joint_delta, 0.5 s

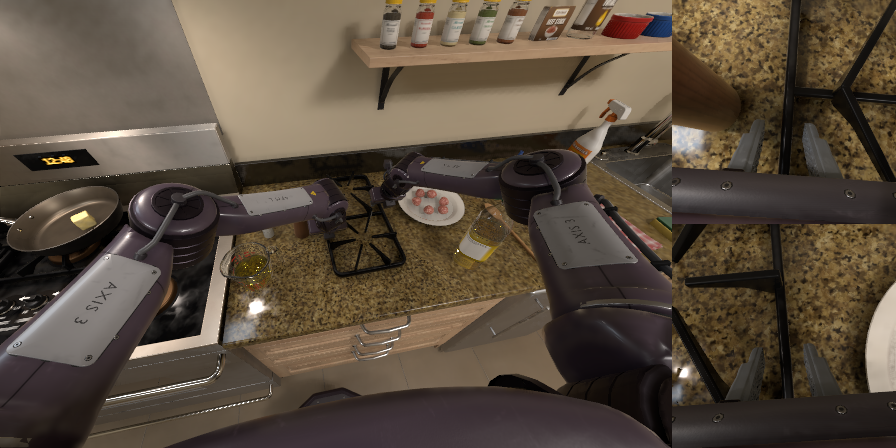R joints 89 30 -124 57 -34 1 -56, 728 -285 942, 50 1 -87, 3 -100 0, 38. L joints 87 -9 -119 56 -54 -16 -20, 632 -66 941, 50 2 -86, 3 -100 0, 38. Torso joints 837. Base. Head -10 49. Camera 136 -16 1544, 65 -11 -76, -17 -98 0

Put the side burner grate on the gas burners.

R482487500473512507496500 L483492491476515501489500 B500500500 E499500
